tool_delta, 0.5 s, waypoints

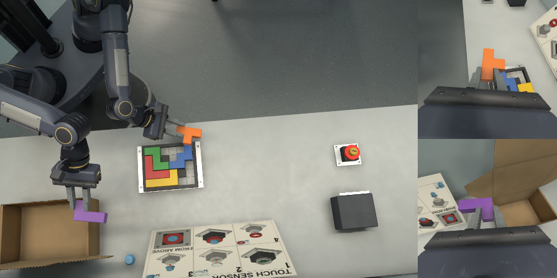R -347 1000 63, -7 63 -77, -100 0 9, 26. L -96 1167 319, 74 67 -11, -14 0 -99, 26. Base. Camera 1309, 0 97 24, 100 0 0

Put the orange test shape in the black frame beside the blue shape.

R500500501500500500474 L425553497519500483475 B500500500
